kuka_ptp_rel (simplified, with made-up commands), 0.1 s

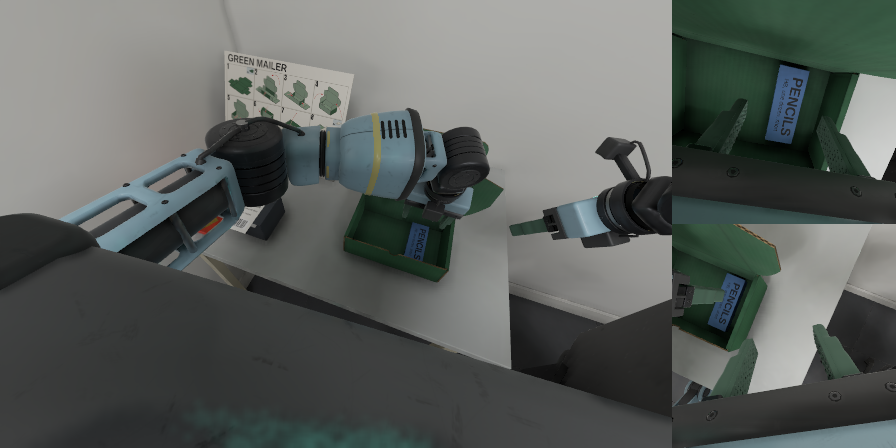R joints 132 62 -117 120 81 -56 31, 492 -260 201, 38 21 -90, 50 -87 1, 60. L joints 100 -3 -90 71 69 -83 69, 528 -85 115, 21 -2 -98, -10 -100 0, 75. Torso joints 458. Base. Head 16 55. Camera 151 19 563, 55 16 -82, 28 -96 0

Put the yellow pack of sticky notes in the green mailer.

R: PTP_REL {A1 -0.49, A2 -0.12, A3 -0.24, A4 -0.19, A5 -0.22, A6 0.35, A7 0.00}
L: PTP_REL {A1 -0.43, A2 4.94, A3 -0.12, A4 5.95, A5 -0.34, A6 0.49, A7 0.25}
L: GRIP(92.1)
SET_torso({t1 2.0})
